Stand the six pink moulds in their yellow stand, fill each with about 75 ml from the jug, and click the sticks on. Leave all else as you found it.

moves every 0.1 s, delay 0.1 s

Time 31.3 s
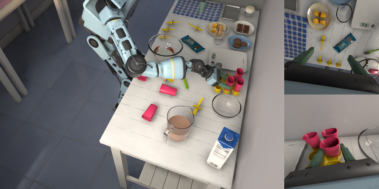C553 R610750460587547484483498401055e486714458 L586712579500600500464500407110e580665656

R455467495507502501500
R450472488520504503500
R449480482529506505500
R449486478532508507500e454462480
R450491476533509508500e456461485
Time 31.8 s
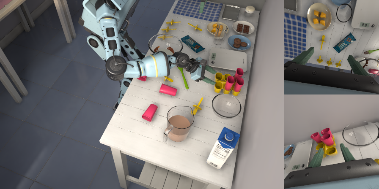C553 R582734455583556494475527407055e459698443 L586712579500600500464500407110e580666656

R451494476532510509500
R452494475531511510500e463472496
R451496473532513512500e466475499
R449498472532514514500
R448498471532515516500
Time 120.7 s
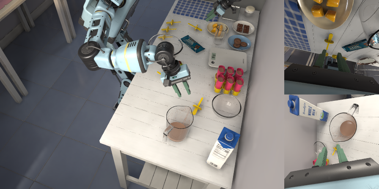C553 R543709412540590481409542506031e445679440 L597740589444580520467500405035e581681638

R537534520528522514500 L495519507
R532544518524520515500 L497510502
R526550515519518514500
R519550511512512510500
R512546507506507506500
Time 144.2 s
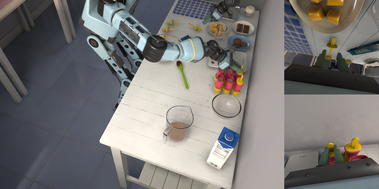C553 R627738474584550477475497403016e510691464 L595747592443579522464500407035e581685640

hold
hold
hold
hold
hold
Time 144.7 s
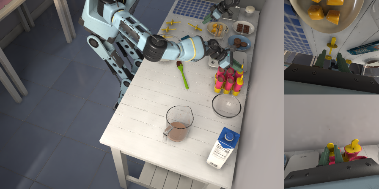C553 R627737474583550477475496403016e510690464 L595747592443580522464500407035e581685640

R499498500
hold
hold
hold
R500503500
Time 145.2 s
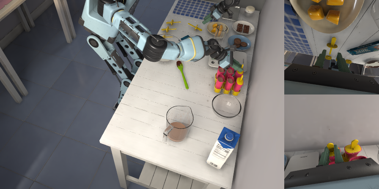C553 R627737474584550477475496403016e510690464 L595747592443579522464500407035e581685640

R500505500
hold
hold
hold
hold
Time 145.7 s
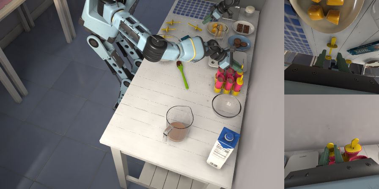C553 R627738474584550477475496403016e510690464 L595747592443579522464500407035e581685640

hold
R499501500
hold
hold
hold
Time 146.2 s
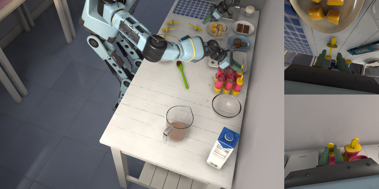C553 R627738474584550477475496403016e510690464 L595747592443579522464500407035e581685640

L495512501501500500500
L490524503
R500500500 L488530504
L489530504
L490526504
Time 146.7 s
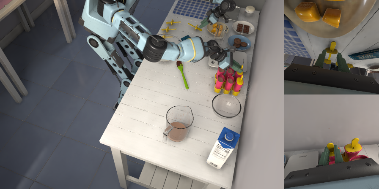C553 R627738474583550477475496403016e510691464 L591757593443579522464500407035e580689641

L492520504
L495510502
L498503500
hold
hold
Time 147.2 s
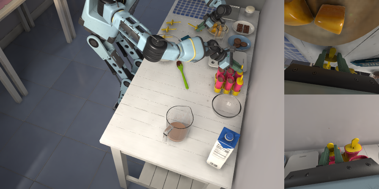C553 R627738474583550477475496403016e510690464 L588764594443579522464500407035e579694642

R500500500500500500520 L500500500500500500465
hold
hold
hold
R494497502 L500493500e502493501
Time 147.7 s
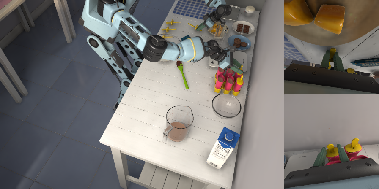C553 R627738474584550477475496403036e510690464 L588764594443579522464500407014e579694642

R484491505 L500480500
R474480506e482488481 L501463500
R466469508e477481477 L502448500
R459464507501500503500e473477476 L508441500499499494500
R452468504503501507500e470475477 L515442499498499482500
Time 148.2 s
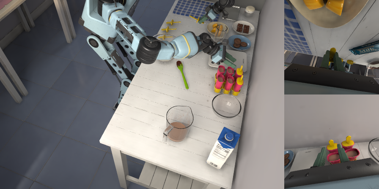C553 R614728477583550477475497403036e503686456 L589745594445580522464501407014e581686646

R446474501504502510500e467475478 L522448499497499471500
R442481500505502513500e466477481 L526459498496499464500
R440487498506503515500e466480484 L528470498494498461500
R439490497506503516500e463483485 L530475498492497460500
R437494496506503517500e463486488 L529479498491498460500
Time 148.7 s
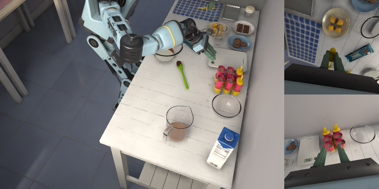C553 R580716477567571479471499404036e481672443 L604721594509599512473514405014e579664661

R437495496507504518500e463488490 L528479497490498461500
R440498496506504518500e467490493 L527481497489498461500
R447501496506503516500 L526482498488499461500
R459505497505503513500 L522483498488500462500
R473509498503502509500 L518484498488500464500
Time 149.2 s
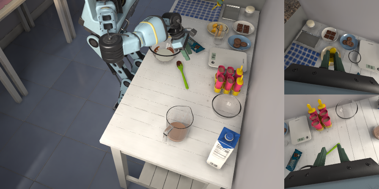C553 R552715475545588484466501406036e466668440 L617712592568573497485510402014e576663670

R486509499 L514486497489501469500
L509490498490501475500
L504494499493501483500e499509504
hold
hold
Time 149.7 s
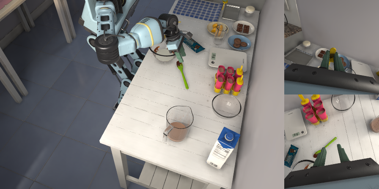C553 R547718474540590485465500406036e461669439 L622706591593534486486500401014e575670674

L500499500
hold
B500499500
B500498500
B500496499
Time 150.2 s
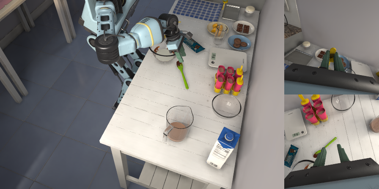C553 R547718474540590485465500406036e461669439 L622706591593534487486500401014e575670674

B500493499
B499490499
L500500499 B499488499
B500486499
B500484499
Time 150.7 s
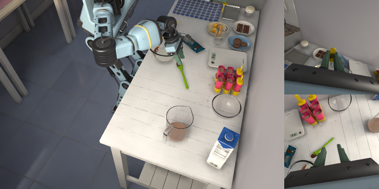C553 R544718469540590485464500407036e459669435 L620706586593534486485500401014e573670670

B499482498
B499480498
B499478498
B499476497
B499474497
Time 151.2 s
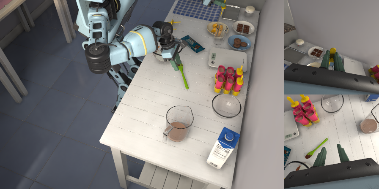C553 R538718457540590485464500407036e453669423 L615706574593534485484500401014e569670657

B499472497
B499470497
B499469497
B499467497
B499466497
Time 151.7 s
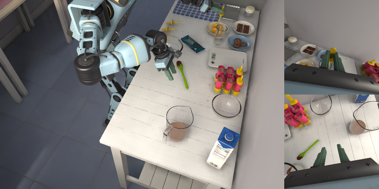C553 R531718443540590484463500407036e446669412 L609706558593534484484500401014e564670644

B499465496
B499464496
B499463496
B498462496
B498462496
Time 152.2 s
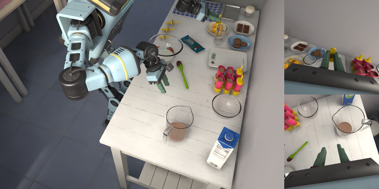C553 R522718424539590484461500408036e436669394 L601706538592534483482500402014e558670624

B499461496
B499461496
B499461496
B498460496
B498460496
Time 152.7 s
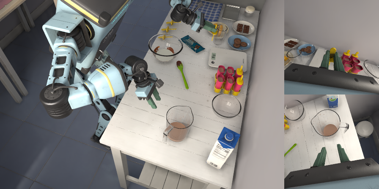C553 R511718403539590483460500408036e425669374 L592706516592534482481500402014e550670603

B499460496
B499461496
B499461497
B498462497
B498462496
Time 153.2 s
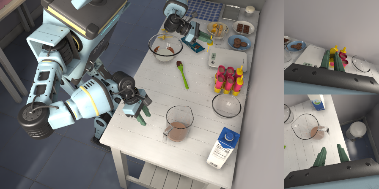C553 R498718380539591482458500409036e411669351 L581706492592534480479500402014e540670578

B499463496
B499464496
B499466496
B499467497
B499468497
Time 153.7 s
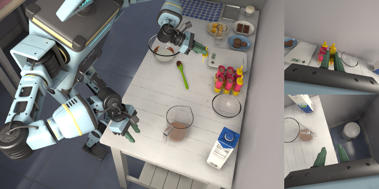C553 R488718363539590482457500410036e402669337 L573706474592534479478500403014e533670562

B499469497
B499471497
B499472497
B499474497
B499476498
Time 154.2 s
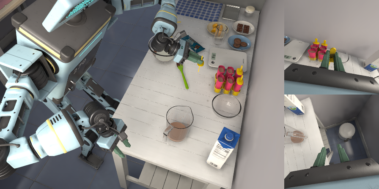C553 R479718348538590481456500410036e392669322 L566706458591534478477500403014e527670546

B499479498
B499480498
B499482498
B499484499
B500487499
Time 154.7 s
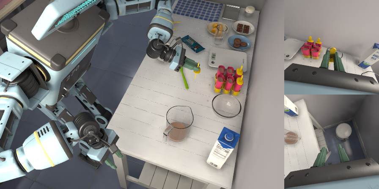C553 R473718337538590481455500410036e384669311 L559706446591534477476500403014e521670533

B500490499
B500492499
B500494499
B500496499
hold
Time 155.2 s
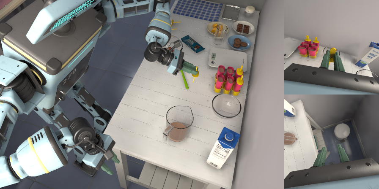C553 R470718333538590481455500411036e382669307 L558706442591534477475500403014e519670529

hold
hold
L510500508
L521500517
L533501526
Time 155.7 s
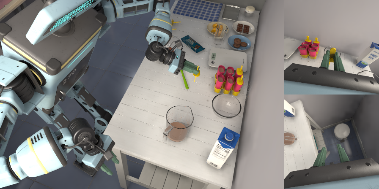C553 R470718333538590481455500411036e382669307 L561706444591534477476500403014e519670531

L543502533e487498530
L547502536500501500500e485497531
L548502536e486500526
L548503535e489501519
L549507536e493502512
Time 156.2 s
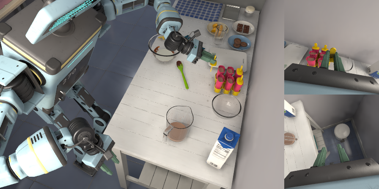C553 R470718333538590481455500411036e382668307 L584707462591534476475500403014e511670546

L550509534e497502505
L549512530500501500500e500504500
L543516520e505506491
L535521511e509509485
L526519504e509509484
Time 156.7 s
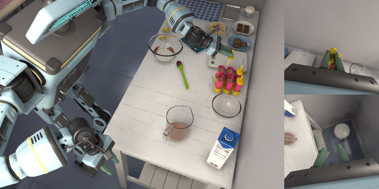C553 R470717333538590481455500411036e382668307 L610714478591534476474500403014e510672547

L516518499e507509487
L507508498e504504492
L501504499
hold
hold
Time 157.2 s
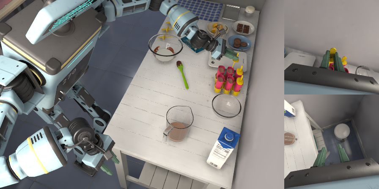C553 R470718333538590481455500411036e382668307 L616720478591535476474500403014e513675542

hold
hold
hold
L500499499
hold
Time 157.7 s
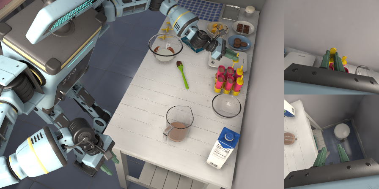C553 R470718333538590481455500411036e382668307 L616720478591535476474500403014e513675542

L500500499
hold
hold
L499509501
L498519501500499500500
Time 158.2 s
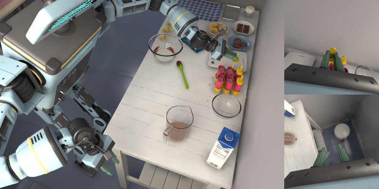C553 R470718333538590481455500411036e382668307 L616720478591534476474500403014e514675542

L498525500
L499527500
L500526501
L499525500e502511493
L500520500
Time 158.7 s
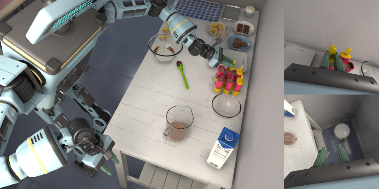C553 R470718333538590481455500411036e382668307 L615734478591535476475500403015e514682540

L500514500
L500512500
L500511500
L500512501
L500515501
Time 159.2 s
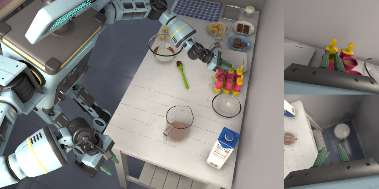C553 R470717333538590481455500411036e382668307 L615739478591533476475499403016e514686537

L500516501
L499515501
L499509501
L499503501
L499498501
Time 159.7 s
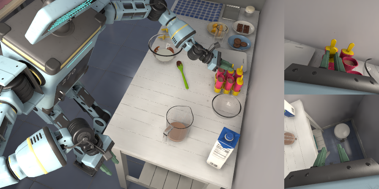C553 R470718333538591481455500411036e382669307 L615739478592532476475500403016e514687537

L499494501
L500493500
hold
L500499500
hold
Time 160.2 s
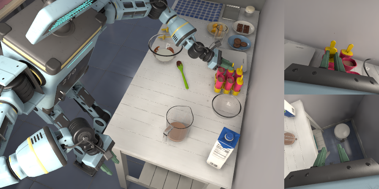C553 R470718333538590481455500411036e382668307 L615737478591535476475500403016e514685538

hold
hold
hold
L500504500
L500507500
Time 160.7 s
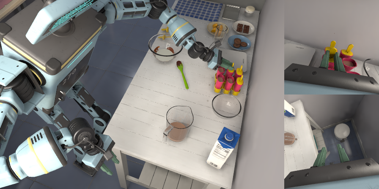C553 R470718333538590481455500411036e382668307 L615737478591534476475500403016e514685538

L500506500
hold
hold
L500501500500500500520
hold
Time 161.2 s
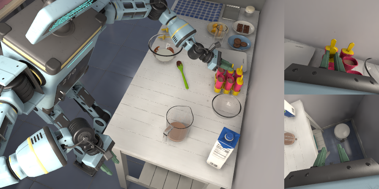C553 R470718333538590481455500411036e382668307 L615739478591534476475500403016e514686538

hold
hold
L494497501
L483493504e495491515
L473484511e489485527
